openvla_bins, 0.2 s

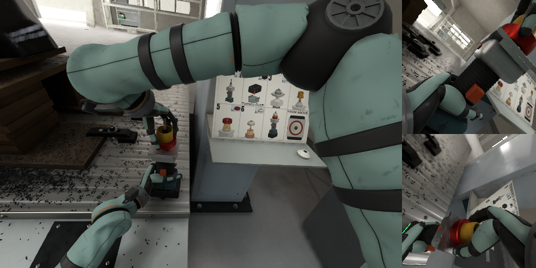R -92 11 403, 17 86 49, 36 -52 78, 50, tips 13 7 105, 18 70 105, 3 69 105. L -80 108 490, 92 -14 38, 38 58 -72, 21, tips 10 -11 107, 21 -48 99, 4 -41 99. Base. Head -24 20. Camera 483, 12 -80 -59

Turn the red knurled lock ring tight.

128 128 128 127 130 130 111 127 126 129 128 130 129 128 129 129 128 128 128 128 128 128 19 128 128 128 128 128 128 128 128 128 128 128 128 128 128
